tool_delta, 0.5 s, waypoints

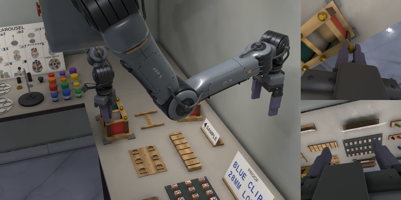R 352 667 1005, 0 100 0, 29 0 -96, 94. L -209 907 1287, 0 100 0, -44 0 -90, 15. Base. Camera 1035, -1 54 84, 100 3 0

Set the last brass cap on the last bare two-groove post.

R500500500 L493488512500500484485 B500500500
